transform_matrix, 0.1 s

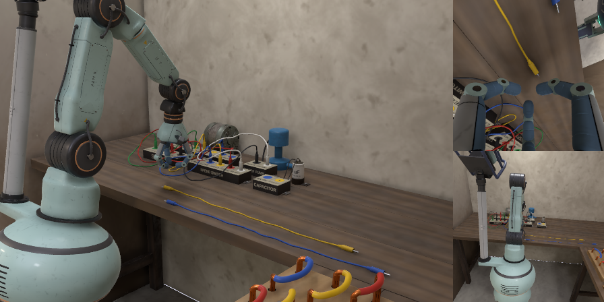R 317 26 72, -1 10 -99, -55 83 9, 28, tips 0 -22 132, 19 11 133, -19 11 133. Base. Camera -757 -1166 560, 72 64 -26, 66 -75 -1
matrix: -0.836 -0.548 -0.013 0.317 -0.546 0.832 0.100 0.026 -0.044 0.091 -0.995 0.072; gripper: 0.028; thumb: 0.000 -0.022 0.132; index: 0.019 0.011 0.133; middle: -0.019 0.011 0.133
base: 0.000 0.000 0.000

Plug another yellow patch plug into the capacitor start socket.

matrix: -0.829 -0.559 -0.014 0.316 -0.557 0.824 0.101 0.026 -0.045 0.092 -0.995 0.065
